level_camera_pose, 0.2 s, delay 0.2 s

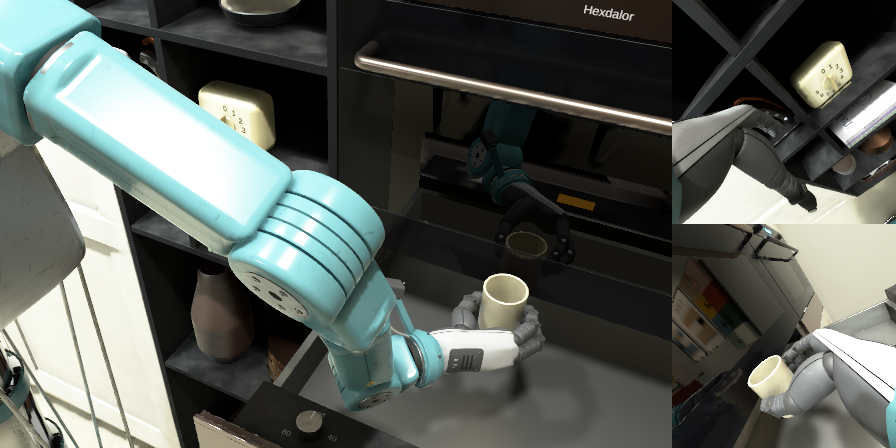R 214 600 596, 47 20 86, 88 -1 -48, 48, tips 15 10 125, 21 74 126, 4 74 125. L -332 475 884, 0 100 0, -46 0 -89, 96, tips 15 12 123, 21 -106 124, 4 -106 125. Camera 1659, 0 61 79, 100 0 0
R554650399547520586588499452048t500500500i500500500m500500500 L417619471500600500454500411096t500500500i500500500m500500500

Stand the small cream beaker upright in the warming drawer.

R557662399570520568570499428034t501516499i500491499m500494499
